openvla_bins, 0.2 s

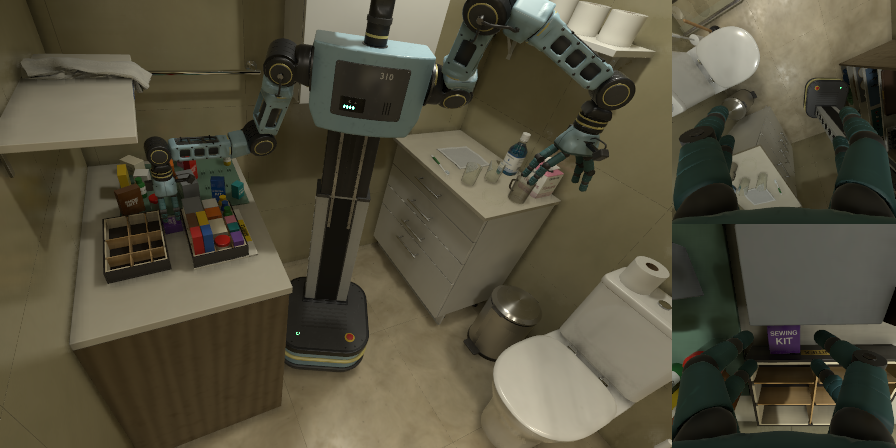R -548 -44 1171, -14 76 64, 43 63 -65, 62, tips 19 -39 131, 19 39 131, -19 39 131, -19 -39 131. L 539 -110 874, -13 76 64, -99 -10 -8, 112, tips 19 66 131, 19 -66 131, -19 -66 131, -19 66 131. Base. Camera 863, 13 -76 -64

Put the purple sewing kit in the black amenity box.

127 136 134 127 127 127 125 128 131 128 128 122 128 128 123 128 128 133 128 128 128 128 128 128 128 255 128 128 128 128 128 128 128 128 128 128 128 128 128 128 128
